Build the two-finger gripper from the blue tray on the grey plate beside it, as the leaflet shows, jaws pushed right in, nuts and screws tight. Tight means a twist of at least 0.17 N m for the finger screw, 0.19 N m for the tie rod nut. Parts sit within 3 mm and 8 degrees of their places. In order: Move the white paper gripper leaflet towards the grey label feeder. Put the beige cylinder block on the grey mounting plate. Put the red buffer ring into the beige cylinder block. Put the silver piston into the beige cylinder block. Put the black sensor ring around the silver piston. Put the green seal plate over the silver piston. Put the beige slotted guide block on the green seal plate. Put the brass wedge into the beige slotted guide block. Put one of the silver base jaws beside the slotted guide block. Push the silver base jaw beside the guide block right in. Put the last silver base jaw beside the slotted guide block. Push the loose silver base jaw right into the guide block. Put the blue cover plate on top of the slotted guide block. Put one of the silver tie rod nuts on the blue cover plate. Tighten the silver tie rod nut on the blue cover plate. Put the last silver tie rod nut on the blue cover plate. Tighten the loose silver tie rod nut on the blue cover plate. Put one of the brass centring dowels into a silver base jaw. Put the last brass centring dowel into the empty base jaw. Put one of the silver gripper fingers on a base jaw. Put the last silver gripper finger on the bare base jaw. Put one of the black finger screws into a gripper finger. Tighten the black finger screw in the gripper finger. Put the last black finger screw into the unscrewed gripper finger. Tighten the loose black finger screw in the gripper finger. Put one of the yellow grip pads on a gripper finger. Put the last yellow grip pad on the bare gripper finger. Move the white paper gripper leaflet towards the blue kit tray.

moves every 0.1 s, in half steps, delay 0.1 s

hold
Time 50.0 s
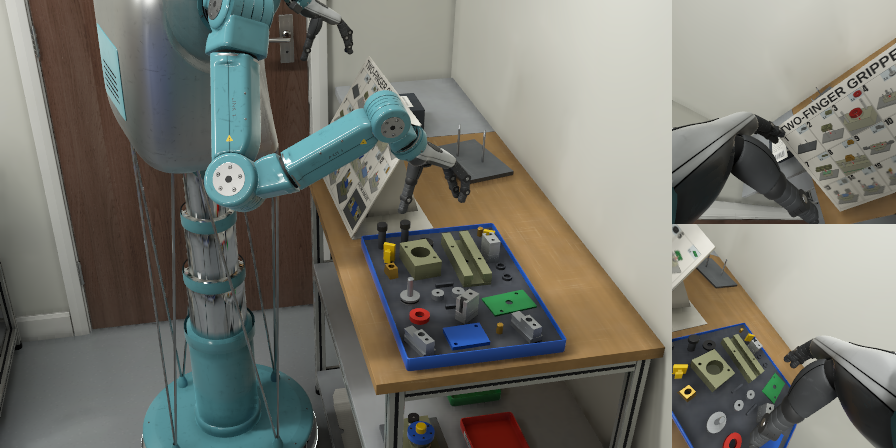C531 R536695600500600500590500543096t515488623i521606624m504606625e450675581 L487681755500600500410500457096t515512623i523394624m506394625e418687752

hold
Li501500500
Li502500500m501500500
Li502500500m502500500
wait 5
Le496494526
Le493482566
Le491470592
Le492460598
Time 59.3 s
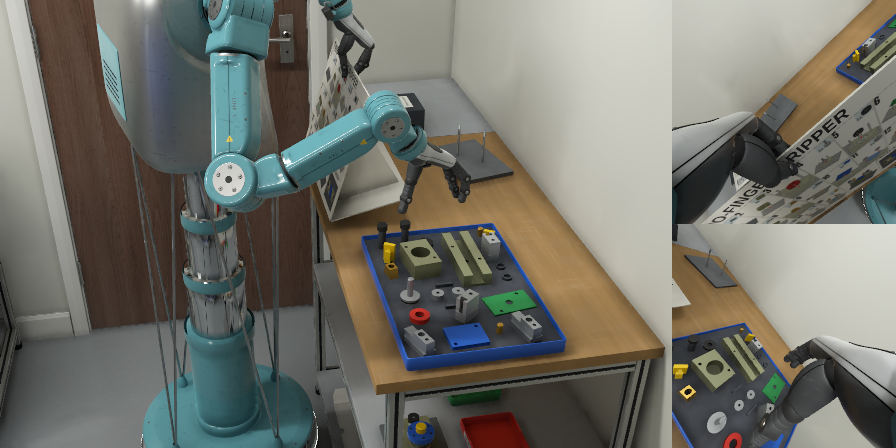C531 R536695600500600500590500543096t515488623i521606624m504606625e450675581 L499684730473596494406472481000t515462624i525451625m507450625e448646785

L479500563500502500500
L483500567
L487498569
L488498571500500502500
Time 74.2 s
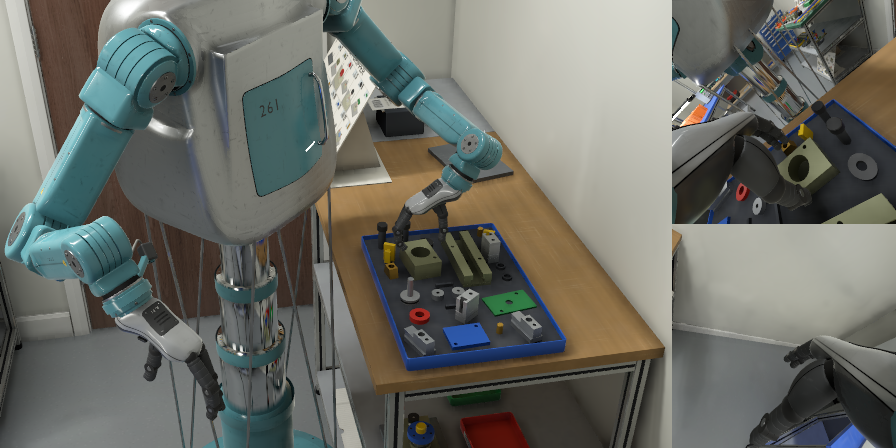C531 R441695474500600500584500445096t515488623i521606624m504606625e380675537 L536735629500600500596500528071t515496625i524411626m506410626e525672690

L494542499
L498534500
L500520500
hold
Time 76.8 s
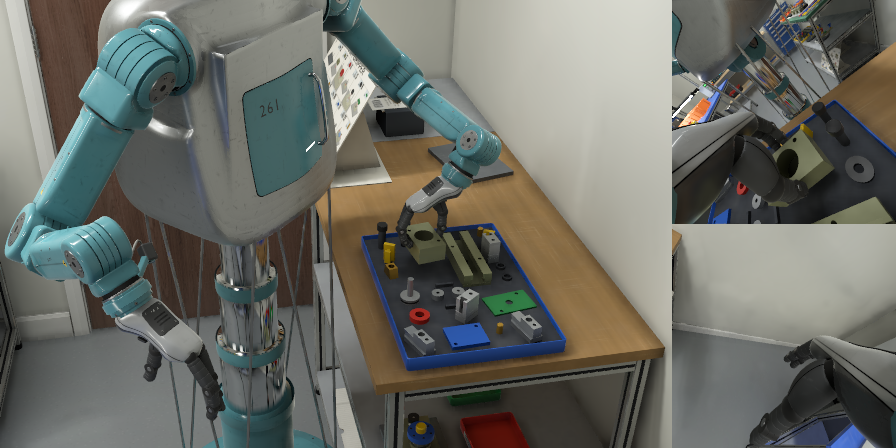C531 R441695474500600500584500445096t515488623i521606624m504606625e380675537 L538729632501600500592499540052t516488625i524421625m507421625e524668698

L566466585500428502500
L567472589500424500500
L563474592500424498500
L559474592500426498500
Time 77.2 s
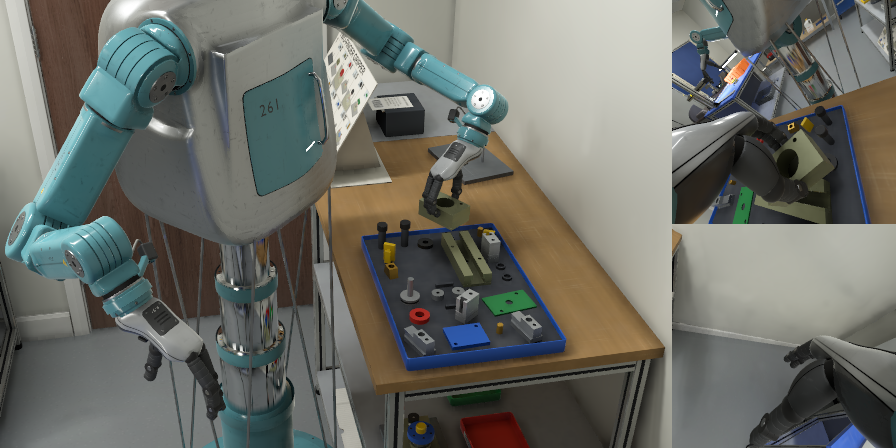C531 R441695474500600500584500445096t515488623i521606624m504606625e380675537 L550723647500600500565500576052t516488625i524421625m507421625e520659711

L557478593500426500500e448468549
L554480595500426500500
L548482596502424500500
L544482598502424498500
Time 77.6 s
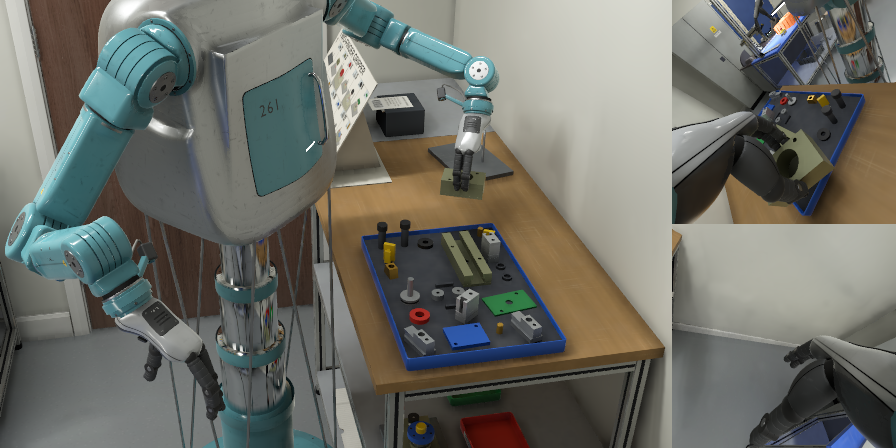C531 R441695474500600500584500445096t515488623i521606624m504606625e380675537 L563718670500600500509500600052t516488625i524421625m507421625e506651724

L540484599502426498500
L535488600502426498500
L531492602500424500500
L527492603500424500500
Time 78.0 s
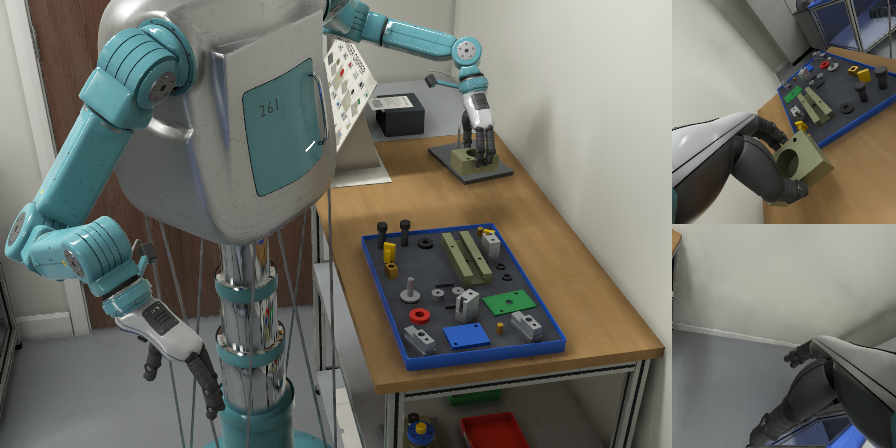C531 R441695474500600500584500445096t515488623i521606624m504606625e380675537 L571715691500600500455500589052t516488625i524421625m507421625e494652726

L523494605502424500500
L521496604502424498500e465496505
L516500606502424498500e471496504
L512502609500426500500e478500501
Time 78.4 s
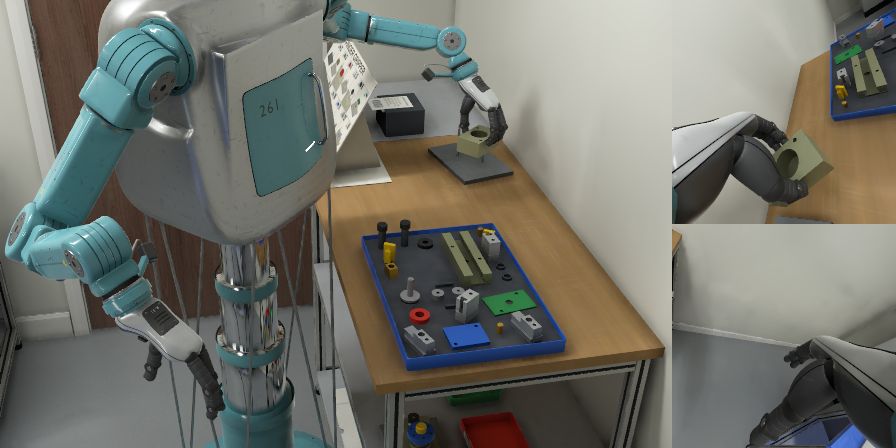C531 R441695474500600500584500445096t515488623i521606624m504606625e380675537 L575714711500600500418500558052t516488625i524421625m507421625e488652727

L508504608500426500500
L504506610502424498500
L500506607502426500500
L498508605502428500500
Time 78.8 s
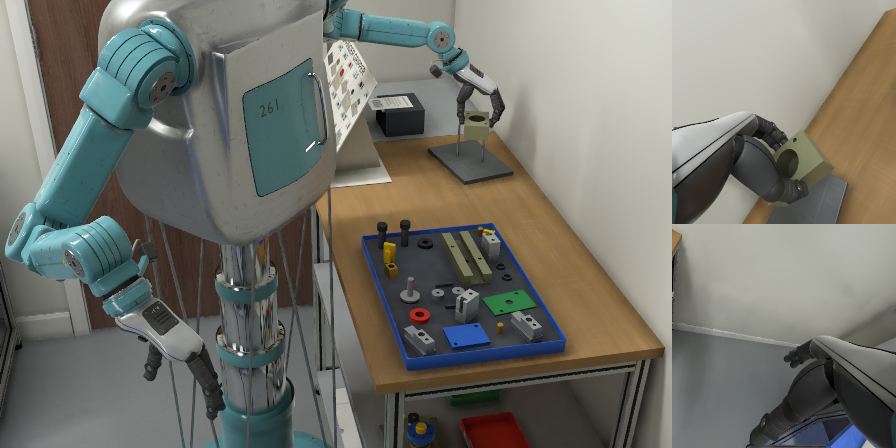C531 R441695474500600500584500445096t515488623i521606624m504606625e380675537 L577715737500600500400500500052t516488625i524421625m507421625e484653726

L497514585502442500500
L498522554502462500500
L500522524502482500500
L501512506502494500500
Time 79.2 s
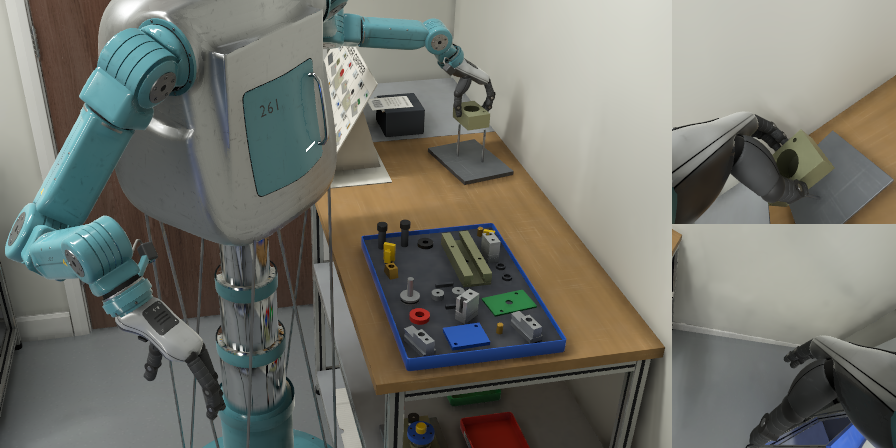C531 R441695474500600500584500445096t515488623i521606624m504606625e380675537 L576718752500600500406499466052t516488625i524421625m507421625e486655725

L500502500
hold
hold
hold
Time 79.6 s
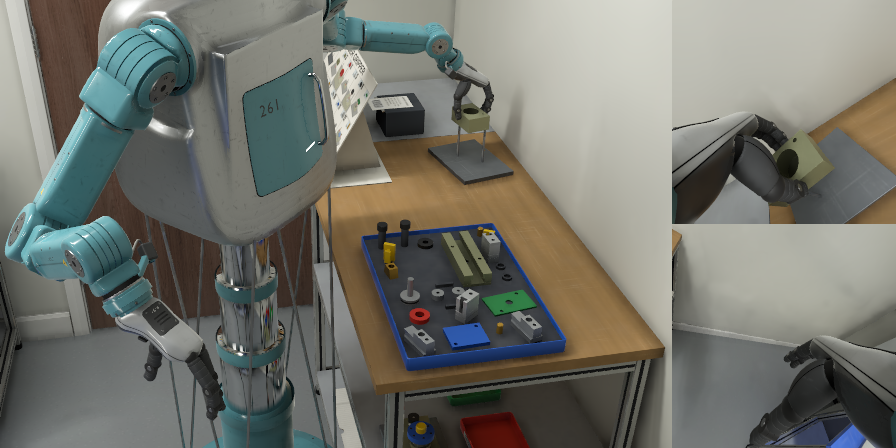C531 R441695474500600500584500445096t515488623i521606624m504606625e380675537 L576720753499600500407500463052t516488625i524421625m507421625e486656724

Le501490506
Lt503473495i498514498m499516496e502472516
Le505458523
Le508452526
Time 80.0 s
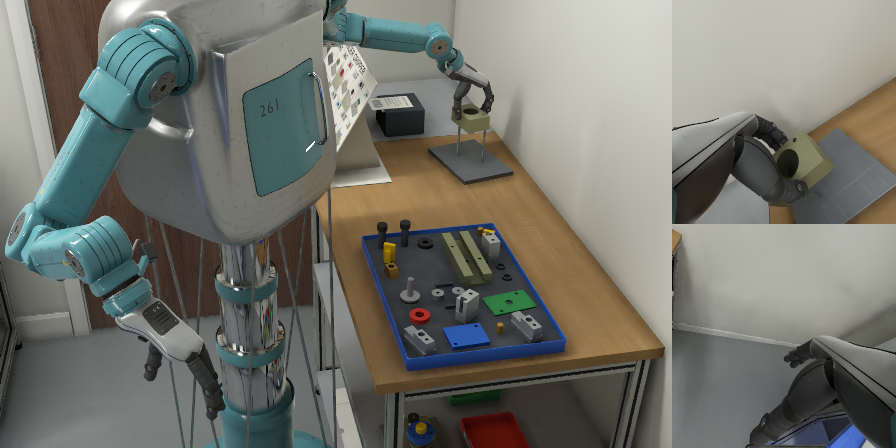C531 R441695474500600500584500445096t515488623i521606624m504606625e380675537 L577720753499600501407500463052t517489625i524422625m506422625e487651727

Le509458522
hold
hold
Lt500472495
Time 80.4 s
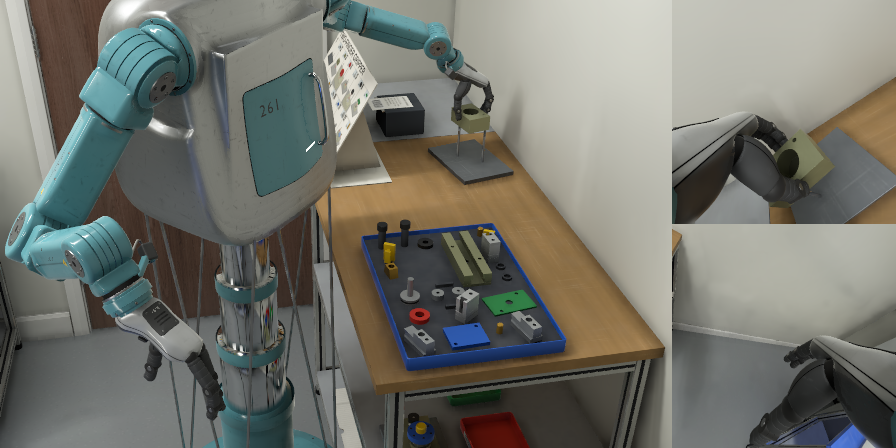C531 R441695474500600500584500445096t515488623i521606624m504606625e380675537 L577720753499600500407500463052t517489625i524422625m506422625e488646730

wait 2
L508498499502502500500
L514498500504504503500
L512498500e515508496
Le503516492
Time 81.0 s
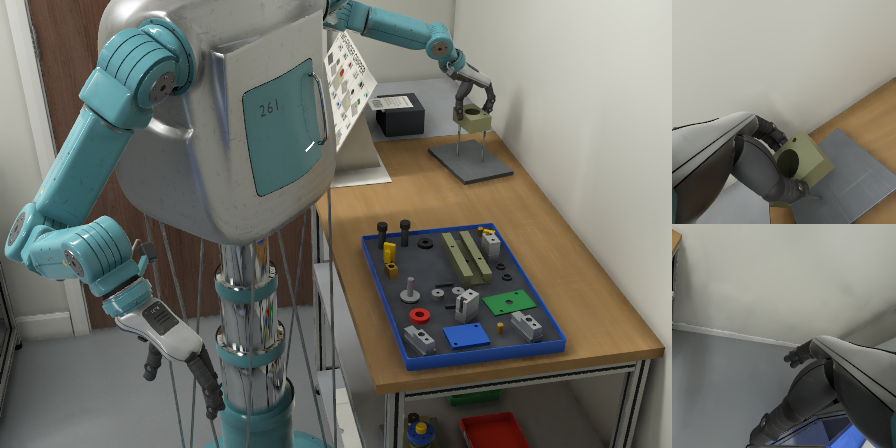C531 R441695474500600500584500445096t515488623i521606624m504606625e380675537 L578720753498600502406499465052t517489625i524422625m506422625e490647729

hold
Lt499472495
hold
hold
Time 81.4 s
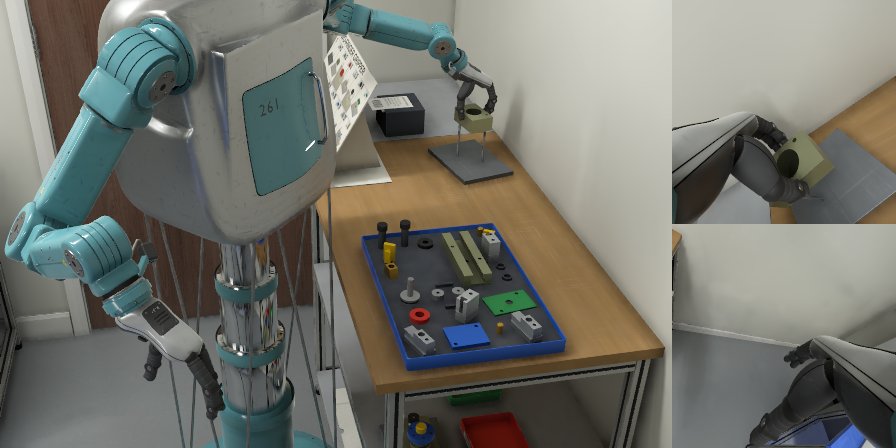C531 R441695474500600500584500445096t515488623i521606624m504606625e380675537 L578720753498600502406499465052t517489625i523422625m506422625e490648728

L500502500
L500506498
L500506498
L502506500
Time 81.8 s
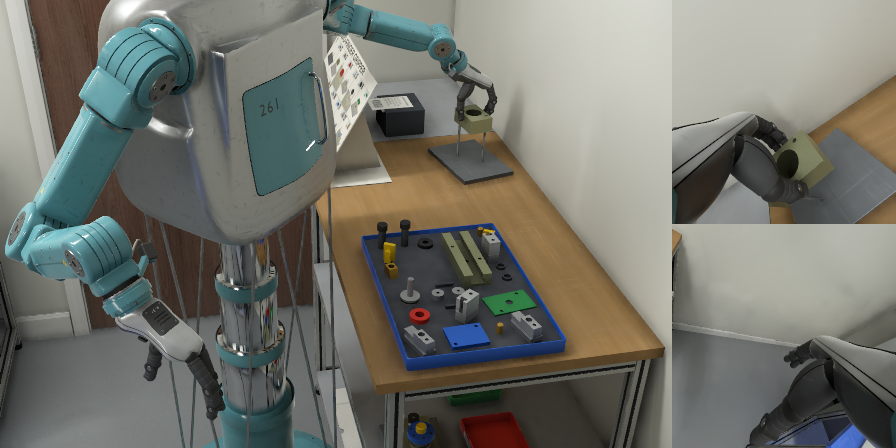C531 R441695474500600500584500445096t515488623i521606624m504606625e380675537 L579721753498600502406499465052t516489625i523422625m506422625e490649728

L500506500500500502500
L500504500
L500504500
hold
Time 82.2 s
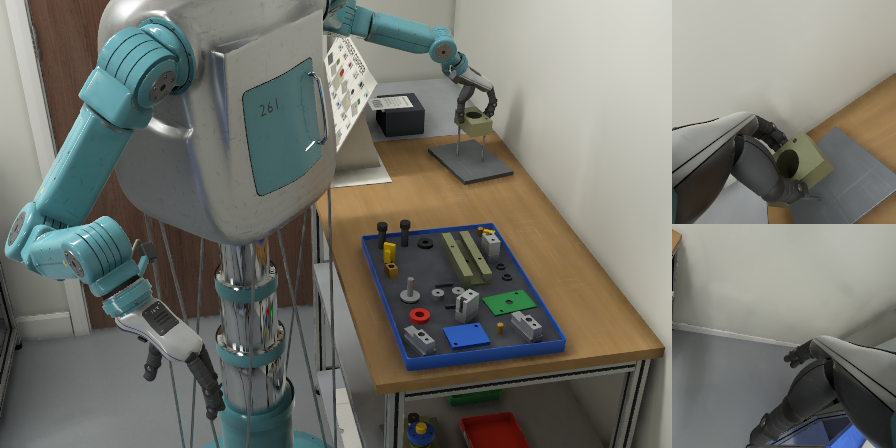C531 R441695474500600500584500445096t515488623i521606624m504606625e380675537 L579723753497600502406498465052t516489625i523422625m506422625e491649728

hold
hold
L500504500
L500510500
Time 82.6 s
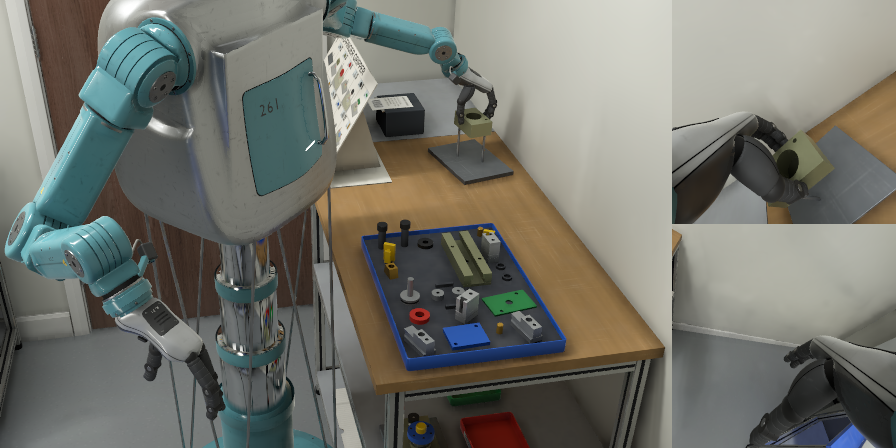C531 R441695474500600500584500445096t515488623i521606624m504606625e380675537 L579723753497600502406498465052t516489625i523422625m506422625e492649728

L500512500
L500510498
L500510500
L500510500
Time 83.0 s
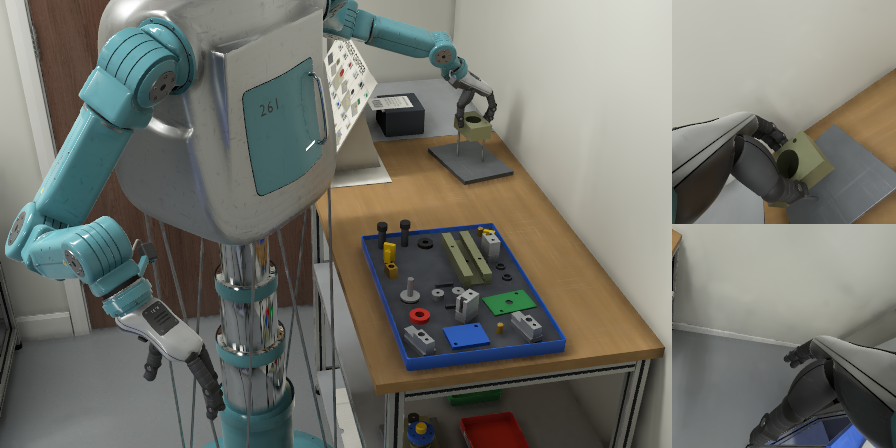C531 R441695474500600500584500445096t515488623i521606624m504606625e380675537 L579726753497600502406498465052t516489625i523422625m506422625e492651727

hold
hold
L500498500
hold
hold
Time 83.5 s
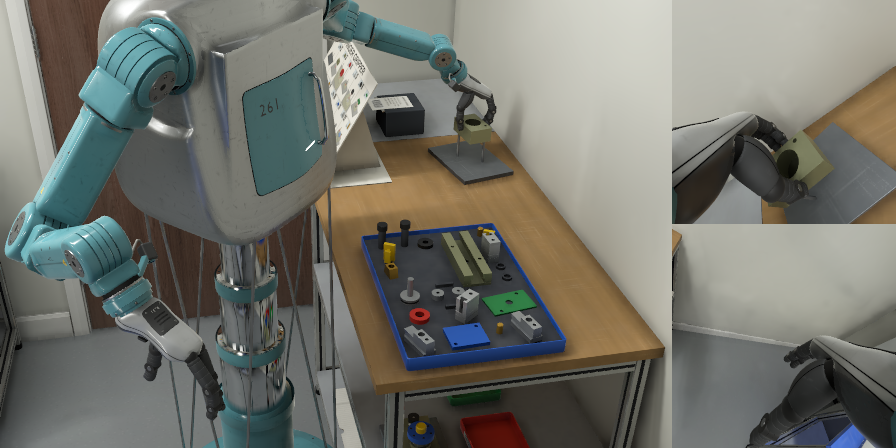C531 R441695474500600500584500445096t515488623i521606624m504606625e380675537 L579728753497600502406498465052t516489625i523422625m506422625e493651727

L502514500
L502532500
L502542500
L500544498
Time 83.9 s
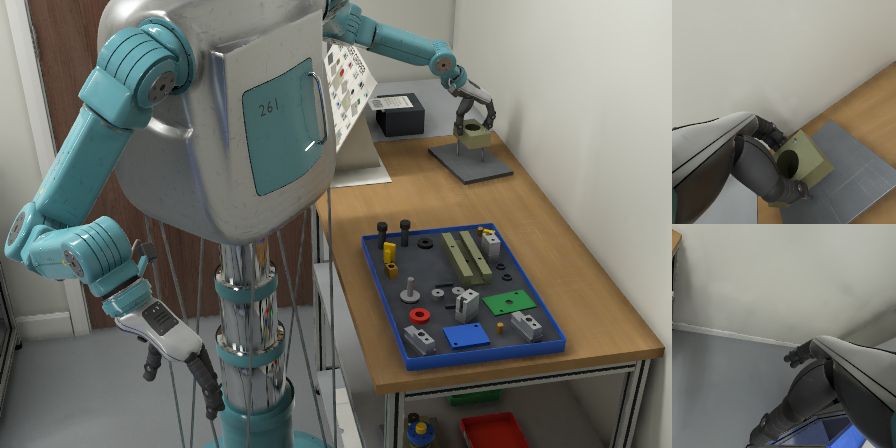C531 R441695474500600500584500445096t515488623i521606624m504606625e380675537 L579733753497600502407498465052t516489625i523422625m506422625e495654725

L500546498
L502542498
L502534500
L502524500
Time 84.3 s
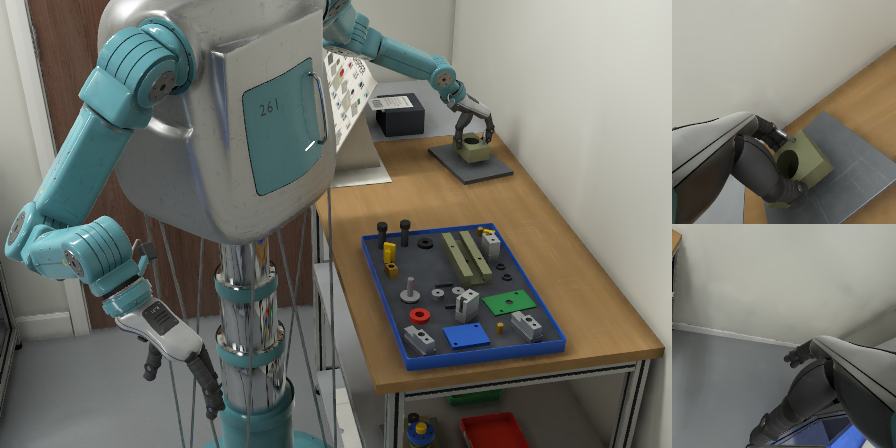C531 R441695474500600500584500445096t515488623i521606624m504606625e380675537 L579742753497600502407498465052t516489625i523422625m506422625e499658721

L500512498
L500504498
hold
hold
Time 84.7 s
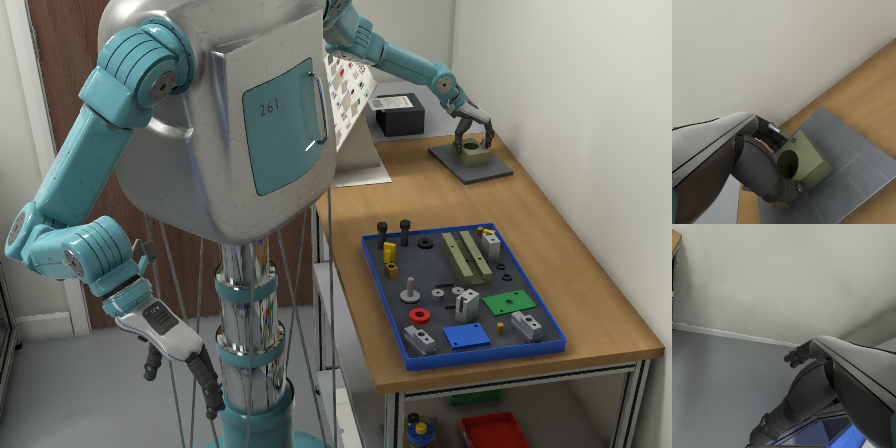C531 R441695474500600500584500445096t515488623i521606624m504606625e380675537 L579744753498600502406498465052t516489625i524422625m506422625e500659720

Li500512498m500515495
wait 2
L500500500t500485498i500506499m500508498
Lt499500500i499500500m499500500
Lt500501500i499499500m500499500
Lt500501500i500498500m500498500
L500500500t500501500i500498500m500498500
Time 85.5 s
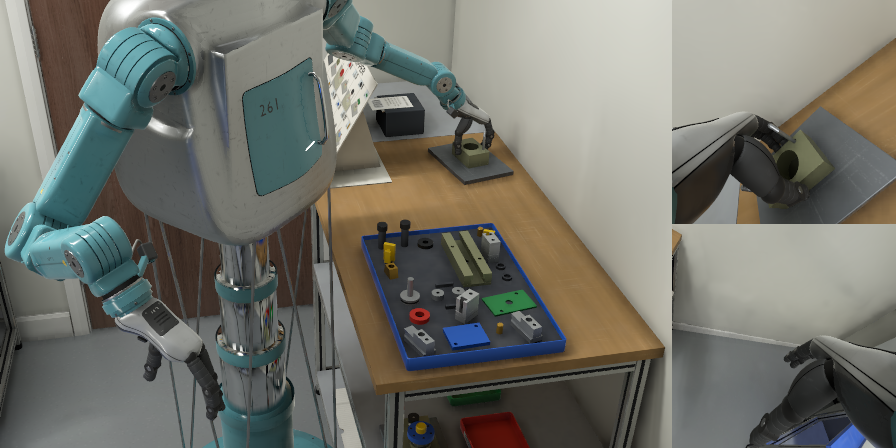C531 R441695474500600500584500445096t515488623i521606624m504606625e380675537 L579744753498600502406498465057t515492625i523420625m506420625e500659720

Lt500502500i500497500m500497500
Lt500504500i500493500m500493500
Lt500503500
Lt500499500
hold
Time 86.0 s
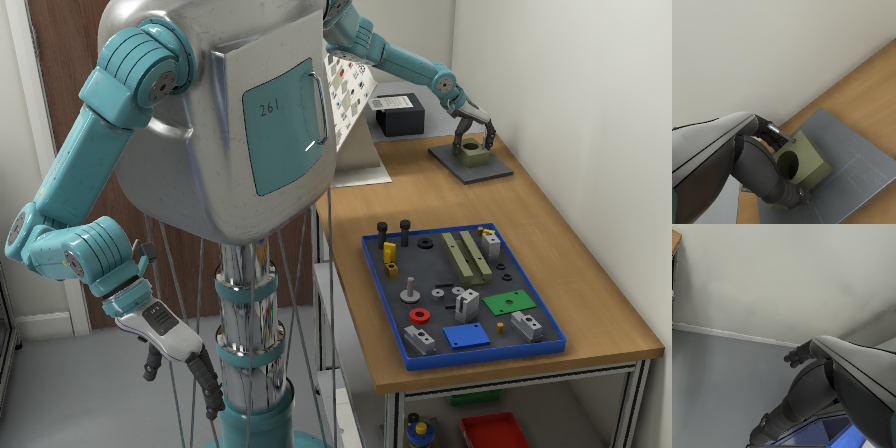C531 R441695474500600500584500445096t515488623i521606624m504606625e380675537 L579744753497600502406498465067t515495625i523414625m506414625e500659720

hold
hold
L500486500
L500462500
L501436494
